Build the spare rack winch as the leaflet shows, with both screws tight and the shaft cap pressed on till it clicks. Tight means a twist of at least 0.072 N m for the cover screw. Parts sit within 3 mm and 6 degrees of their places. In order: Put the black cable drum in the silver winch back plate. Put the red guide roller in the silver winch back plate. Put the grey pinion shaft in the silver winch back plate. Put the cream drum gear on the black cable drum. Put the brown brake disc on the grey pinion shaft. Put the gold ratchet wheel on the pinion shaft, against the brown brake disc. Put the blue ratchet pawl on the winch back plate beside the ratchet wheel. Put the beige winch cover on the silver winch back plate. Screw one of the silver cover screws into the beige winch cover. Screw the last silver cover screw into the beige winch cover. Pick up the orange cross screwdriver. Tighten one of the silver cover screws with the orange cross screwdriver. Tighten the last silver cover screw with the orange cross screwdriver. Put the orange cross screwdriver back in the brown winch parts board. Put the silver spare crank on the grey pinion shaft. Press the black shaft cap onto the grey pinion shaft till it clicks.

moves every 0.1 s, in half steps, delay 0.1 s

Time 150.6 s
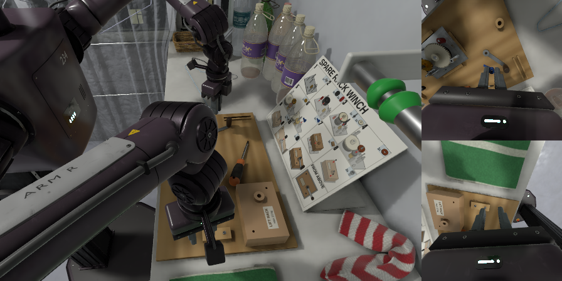C547 R496623297500600500407500464028e449539242 L505630405500600500560500580012e456536455

L472498402500590500500e529482435
L472498402500590500500e528484428
L472498402498588500500e523484423
L472500402498588500500
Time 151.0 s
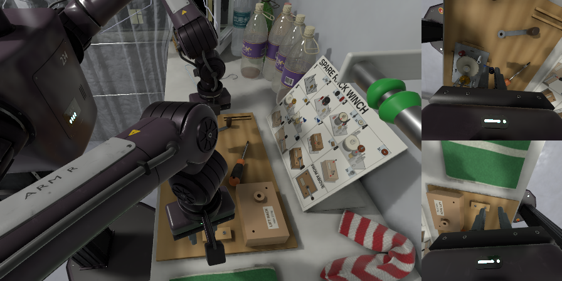C547 R496623297500600500407500464028e449539242 L500630382500600501597499523012e462531440

L474500404500586500500
L476504415500578500500
L479512428500566500500
L484526451498548500500e508506446
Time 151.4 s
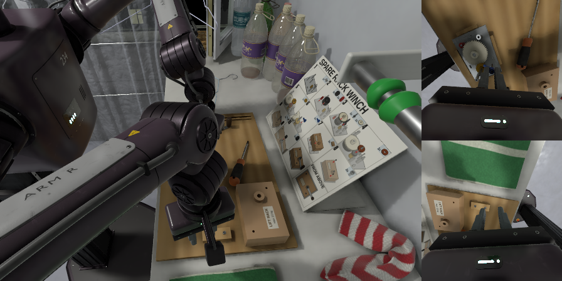C547 R496623297500600500407500464028e449539243 L494630361501600501591500459012e465529423

L490536471498528500500
L494534489498514500500
L498526500
L500514502500500500500
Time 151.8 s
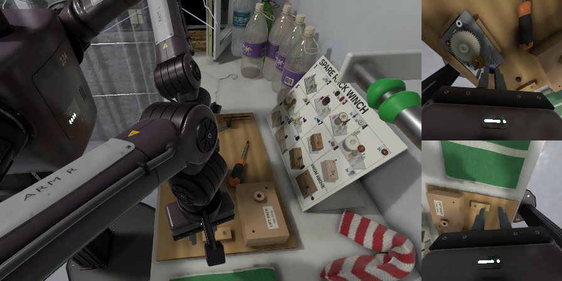C547 R496623297500600500407500464028e449539243 L492637353500600500577500437012e467531415

L498504502
hold
hold
hold
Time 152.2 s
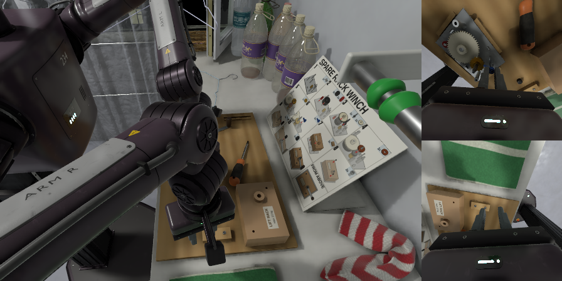C547 R496623297500600500407500464028e449539243 L492639353500600500577500437012e468532414

hold
hold
L498500502
hold
L497500503
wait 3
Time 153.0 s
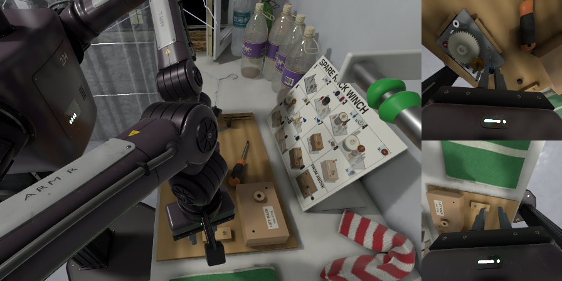C547 R496623297500600500407500464028e449539243 L492639353500600500577500437012e468532414

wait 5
L498500502
L498504502
L498508502
L498508502
L500508502498500500500
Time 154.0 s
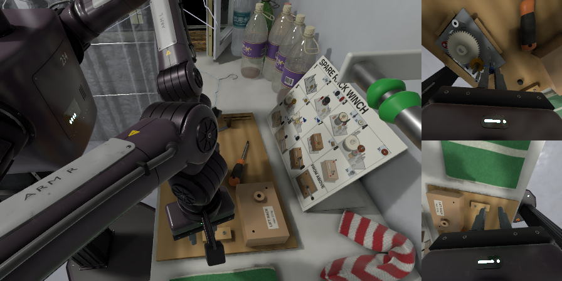C547 R496623297500600500407500464028e449539243 L492641353500600501577500437012e468533414

L500510502
L497510503
L498510502
L498510502
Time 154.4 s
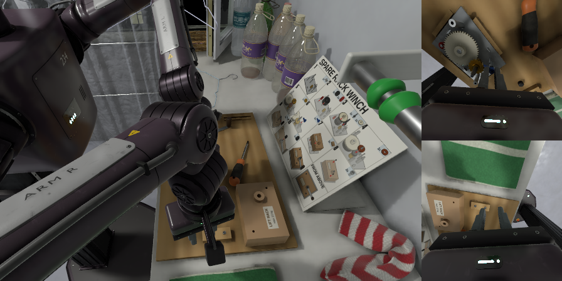C547 R496623297500600500407500464028e449539243 L492643353500600500577500437012e469534414

L498508502
hold
L498500502
hold
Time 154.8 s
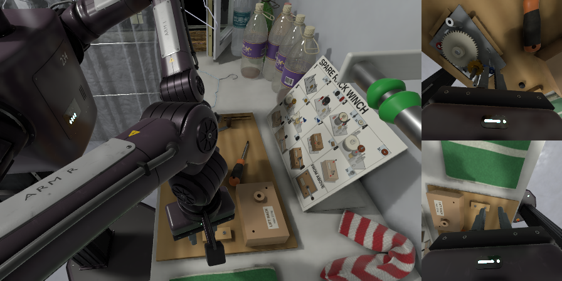C547 R496623297500600500407500464028e449539243 L492645353500600500577500437012e470536414

hold
L498500502500500500514
L497500503500500500507
hold
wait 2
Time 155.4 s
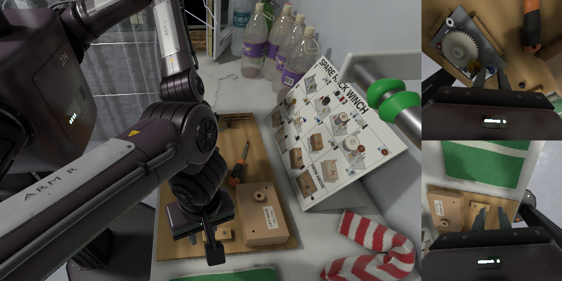C547 R496623297500600500407500464028e449539243 L492645353500600500577500437026e470536414

hold
hold
hold
R499498504500500500540 L498496500
R505494507500502500540 L498488502
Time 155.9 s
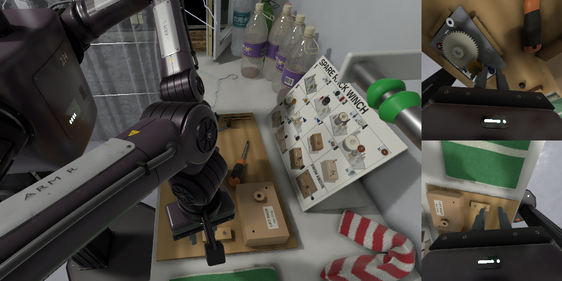C547 R496623297500600500407500464028e449539243 L492645353500600500577500437019e470536414

R519496516500504500540 L500472502
R542504534500508500540 L499448504
R563516549500514500540 L497430514e478458516
R581526561500518500540 L496426530
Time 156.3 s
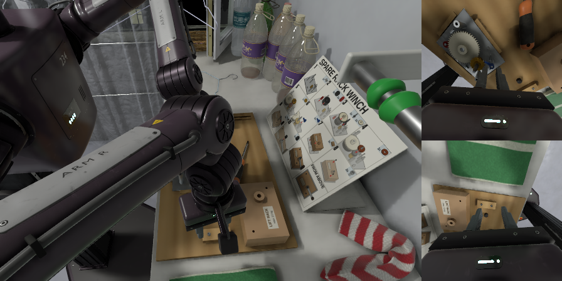C547 R503624302500600500405500469051e454538247 L492636353500600500577500437019e468532415

R592530567500520500540 L492434554
R593530570500520498538e573508596 L490452582500498500500
R586528566500518498500 L489472604
R570522554500514498500 L489488616500496502500e462490590
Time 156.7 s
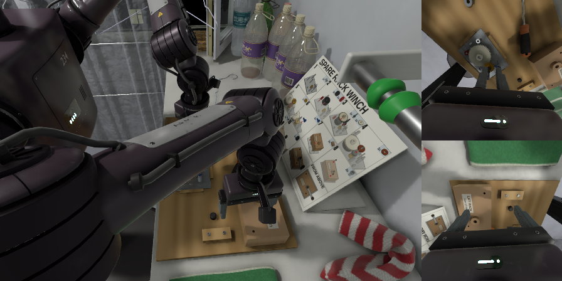C547 R524631317499600500401499483108e470538266 L491624367501600500578499438019e461523427

R549518537500512498500 L488496620e456494589
R528510521 L486498620502498500500
R512502509500502498500 L487498618502496500500e452518590
L486498620e449532591
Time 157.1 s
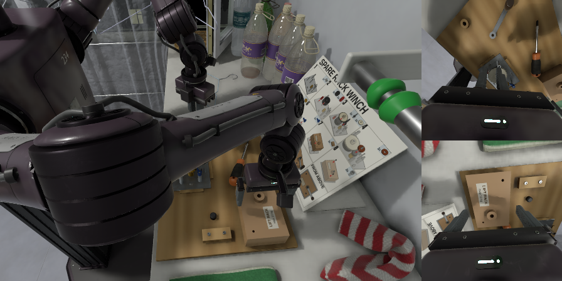C547 R533635324499600500400499490110e478541279 L489623394500600500579500439019e451522448

L488500620502498500500e443528582
L488500618502496500500e440522567
R498500500 L491500607e443520553
L493498587e457518538
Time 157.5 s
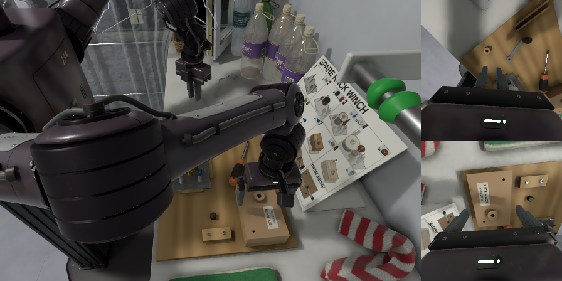C547 R534635325500600500400500491110e478542279 L487623420500600499581500441019e437528467

L495498560502498498500e470514524
L497498534
L497498514
hold
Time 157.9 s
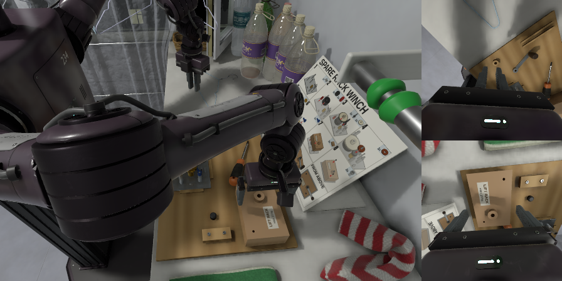C547 R534635325500600500400500491110e478542279 L486623432500600500582500442019e428532474

L498498500
L498498500500500500500
hold
hold
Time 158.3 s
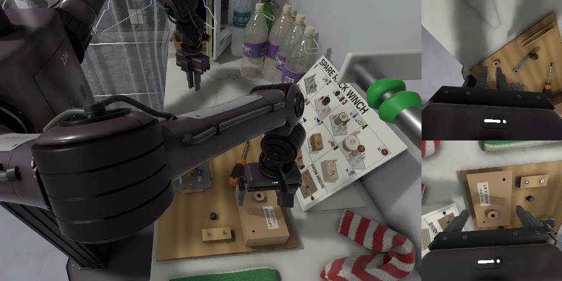C547 R534635325500600500400500491110e478542279 L486623433500600500581500442019e428532475

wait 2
R499498496 L499498496
L499496496
R497500495
R497500497 L498498498
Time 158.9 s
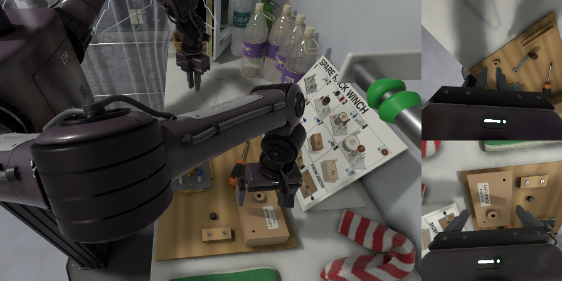C547 R534635324500600500400500491110e478542279 L486623432500600500581500442019e428532474

hold
hold
R496504499
R497510497498502500500
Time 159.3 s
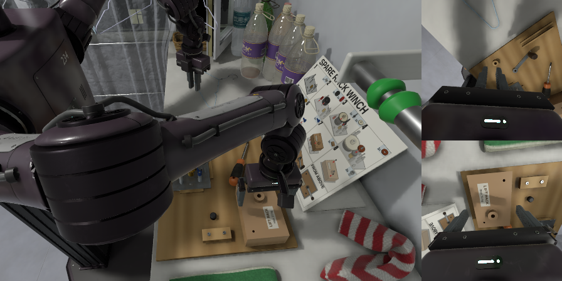C547 R534635324500600500400500491110e478542279 L486623432500600500582500442019e428532474

R497522495
R497534497
R497540497
R498540498
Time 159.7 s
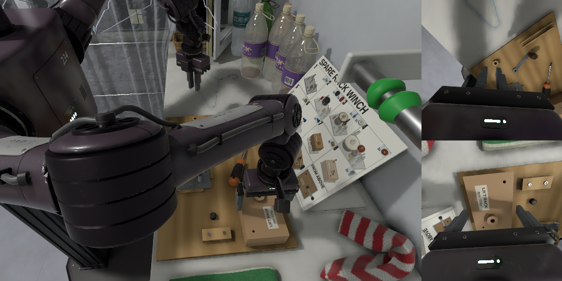C547 R533641324500600499400500491110e479544279 L486623432500600500582500442019e428532474

R497536497
R496528499
R498516500
R498506498500500498460
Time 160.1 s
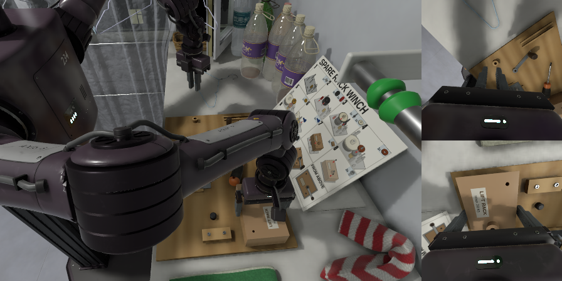C547 R533648324500600499400500491110e480549280 L486623432500600500582500442019e428532474

R498502498500500500460
R498500500500500500460
hold
hold
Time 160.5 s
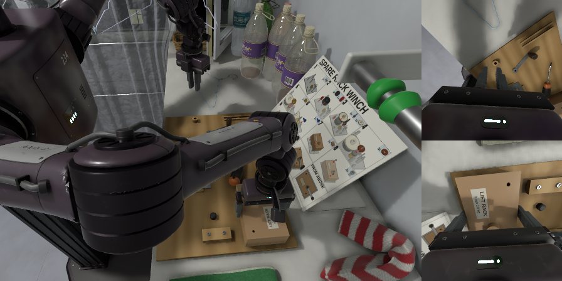C547 R534649324500600499400500491104e480549280 L486623432500600500582500442019e428532474

R497498497500500500490
R497498497500500500490
R498492500500500500490
R498482500
R496458501500496500500
R491436504500488500500e491462504
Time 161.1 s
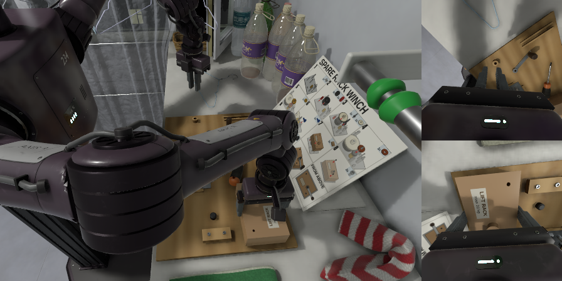C547 R534648324500600499400500491104e480549280 L486623432500600500582500442019e428532474

R481422512500470500500 L496498499
R469420522500452500500
R460434532500432500500
R455452539500418500500
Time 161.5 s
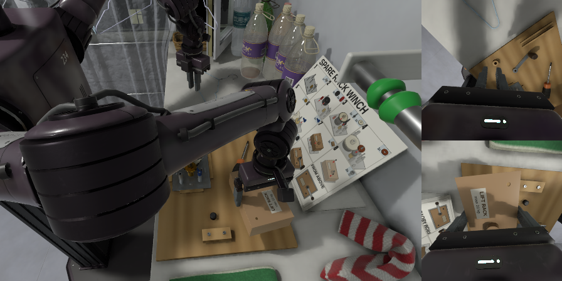C547 R530632327500600500405500469104e477539279 L486623432500600500582500442019e428531474

R450474542500412502500e489466520
R450490542500412502500e491470523
R450496540500410500500e493476521
R450498540500410500500e493478521
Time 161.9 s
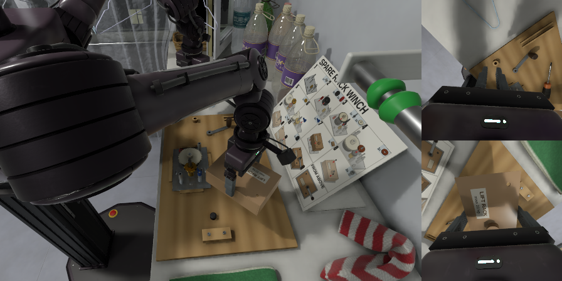C547 R519626336500600499444499417104e473530282 L486623432500600500582500442019e428531474

R448498540502412500500e494480525
R448498540502412502500
R450498540500410500500
R450500542500412500500
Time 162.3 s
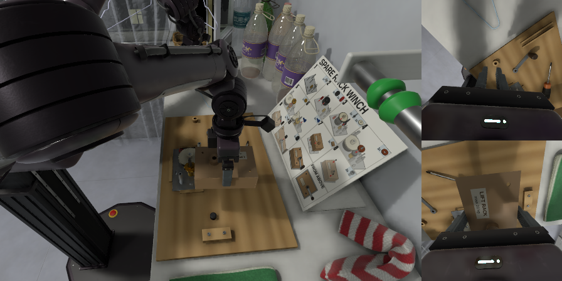C547 R509625345500600500511500401104e472525286 L486623432500600500582500442019e428531474

R450498542500412500500
R448498540500410500500e488476536
R450498540500410500500e487476540
R451498538500412502500e488480538
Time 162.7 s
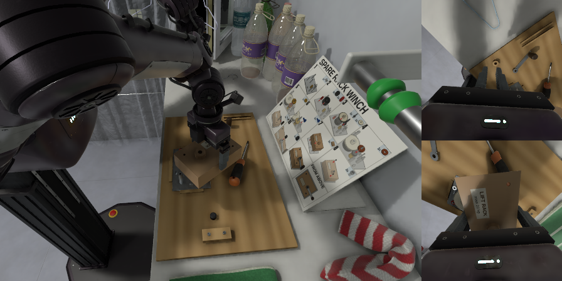C547 R498626355501600499572499431104e469520293 L486623432500600500582500442019e428531474

R453498537502418502500e488482536
R456498533502424500500
R466498525500442500500
R476498517500460500500
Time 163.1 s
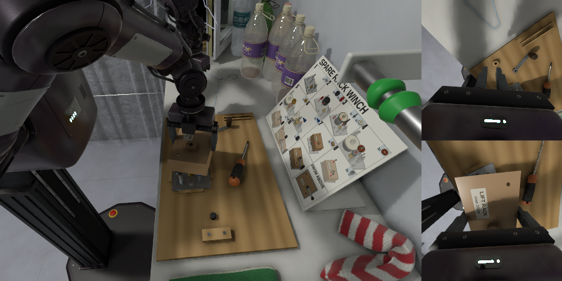C547 R487626364500600500599500488104e466515301 L486623432500600500582500442019e428531474

R488498510502478500500
R493498503500492500500
R497498497500498500500
R498498498
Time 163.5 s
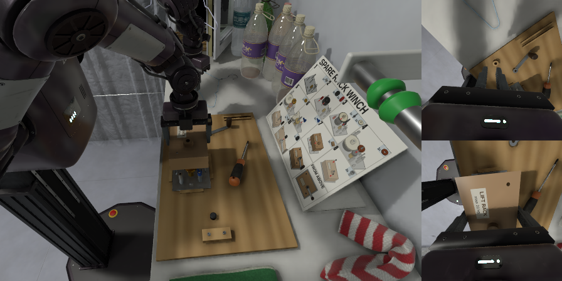C547 R484626367500600499600500508104e465514304 L486623432500600500582500442019e429531474

hold
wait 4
R498500498
R498504498
R497506497
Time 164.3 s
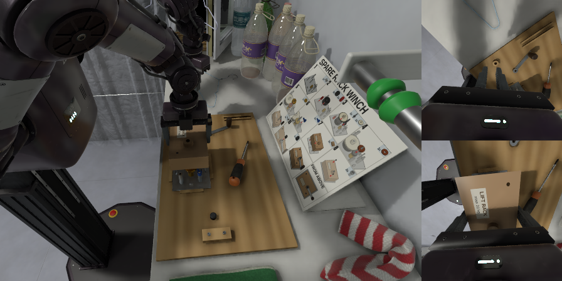C547 R484626367500600500600500509104e465514304 L486623432500600500582500442019e428531474

R497508495
R497510495
R498510498
R498508498
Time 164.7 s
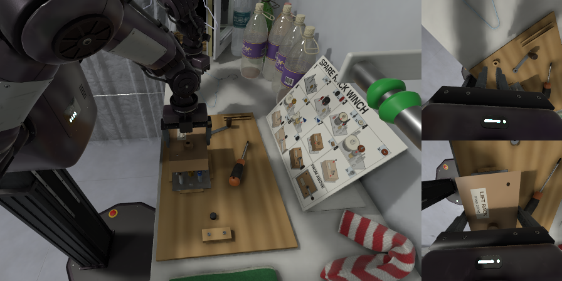C547 R484628366500600500600500509104e466516304 L486623432500600500582500442019e428531474

R498508498
R498508498
R498508498
R497510497
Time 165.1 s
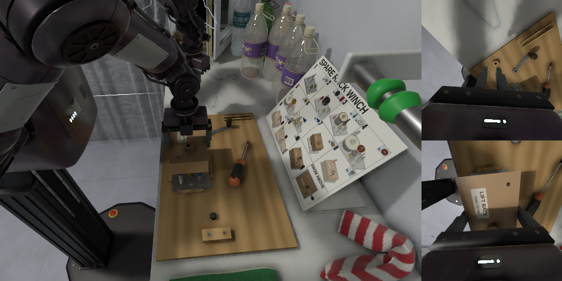C547 R484630366500600500600500509104e467517305 L486623432500600500582500442019e428531474

R496510499
R498508500
R498508498
R498510498
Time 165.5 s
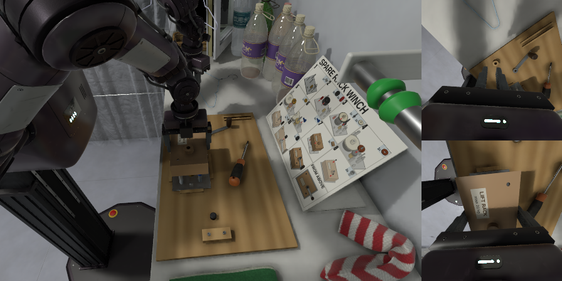C547 R484633366500600500600500509104e468518306 L486623432500600500582500442019e428531474

R498510498
R498508498
R498508498
R498510498
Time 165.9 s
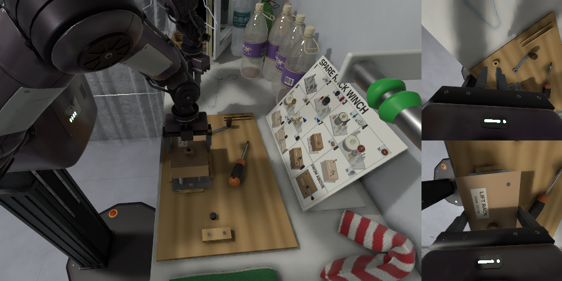C547 R484635366500600500600500509104e469519307 L486623432500600500582500442019e428531474

R497510497
R497508497
R498508498
R498508498
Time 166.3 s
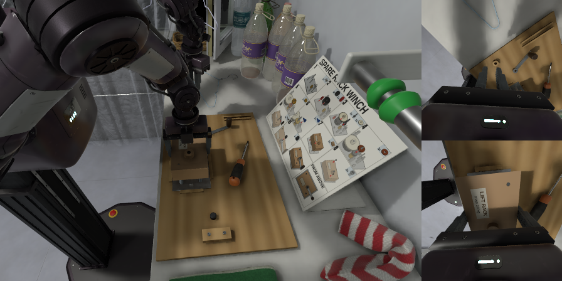C547 R484638366500600500600500509104e470521307 L486623432500600500582500442019e428531474

R498508500
R498510500
R497510497
R497510497
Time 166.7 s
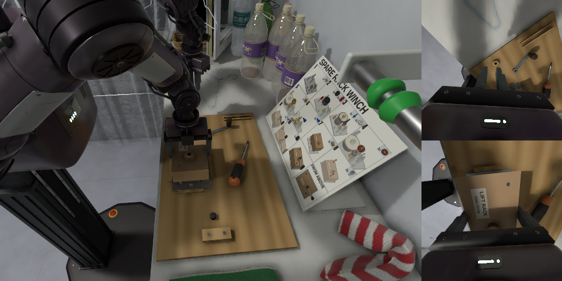C547 R484640366500600500600500509104e471522308 L486623432500600500582500442019e428531474

R498508498
R498508498
R498508498
R498510498
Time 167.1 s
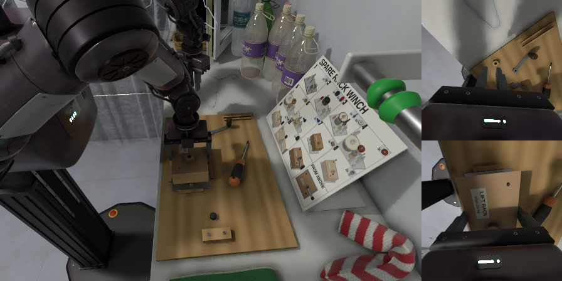C547 R484643366500600500600500509104e472524309 L486623432500600500582500442019e428531474

R498510498
R498508498
R498508500
R498508500
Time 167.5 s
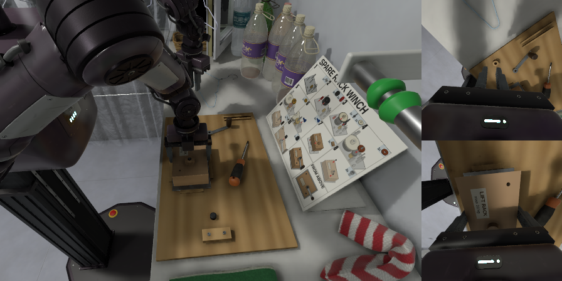C547 R484645366500600500600500509104e473525310 L486623432500600500582500442019e428531474

R498508498
R497508497
R497508497
R498506498
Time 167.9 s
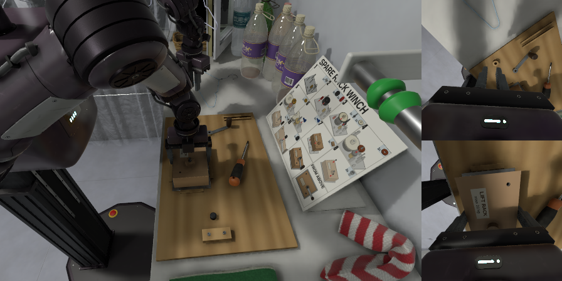C547 R484647366500600500600500509104e474527310 L486623432500600500582500442019e428531474

hold
hold
hold
R498500498500498500514
hold
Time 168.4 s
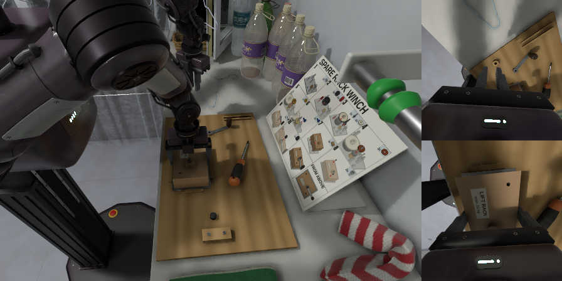C547 R484648366500600500600500509104e474527311 L486623432500600500582500442019e428531474

R498500498500500500500
hold
hold
hold
R497494497
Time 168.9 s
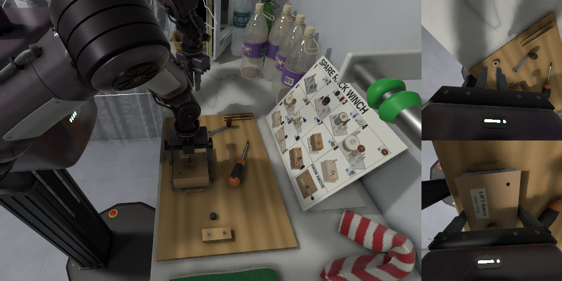C547 R484648366500600500600500509110e474527311 L486623432500600500582500442019e429531474

R497488497
R498472498e488482497
R498450498
R499436496500500500460
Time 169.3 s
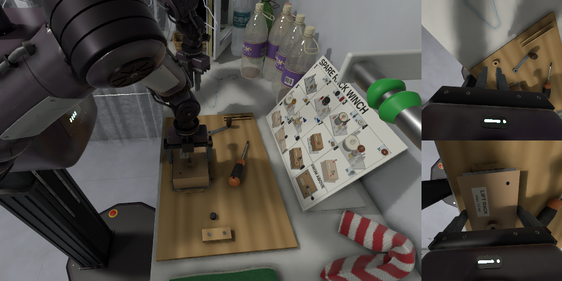C547 R484645366500600500600500509110e473525310 L486623432500600500582500442019e428531474

R500438490500498500460
R504454472500494500460
R512476447500488500460
R519496420500480500460
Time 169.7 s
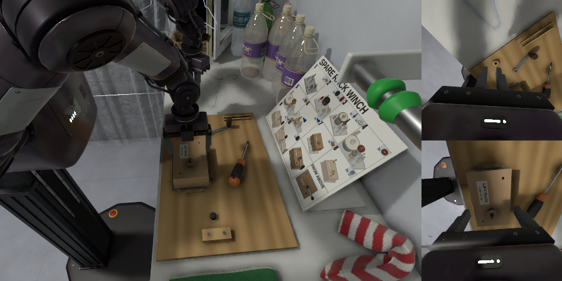C547 R485633364500600500599500511093e468517304 L486623432500600500582500442019e428531474

R526512399500474500460e504514417
R529522386500472500460e515546393
R528532379500470500470e513564382
R528536383500470500500e506574387
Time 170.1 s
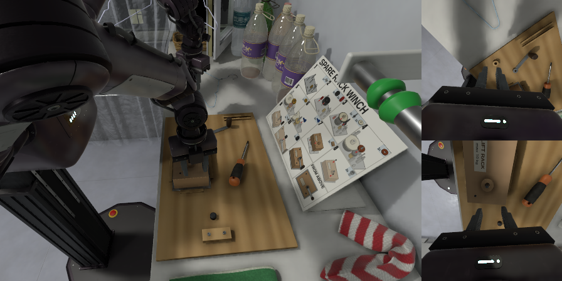C547 R491635343500600500596500529036e468521285 L486623432500600500582500442019e428531474

R527536387498472500500e495580392
R525532397498474500500e485576409
R520526416498478500500e482560433
R515518442498486500500e486546454
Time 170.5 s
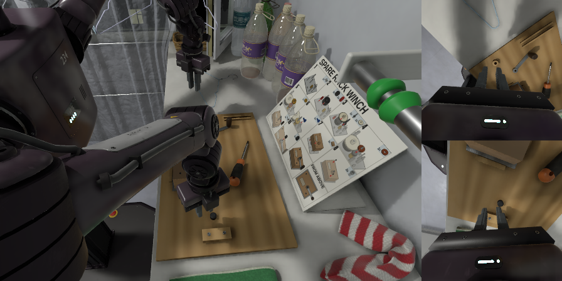C547 R497643318500600501587500549020e466537260 L486623432500600500582500442019e428531474

R507508469498492500500e493530476
R503502486e498516489
R501500496500498500500e502504500
hold
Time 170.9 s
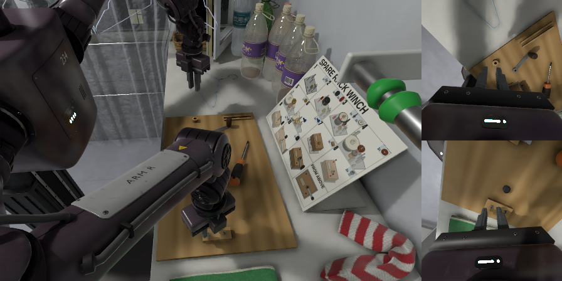C547 R499645309500600500583500556020e463544253 L486623432500600500582500442019e428531474

hold
hold
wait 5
R498498502
hold
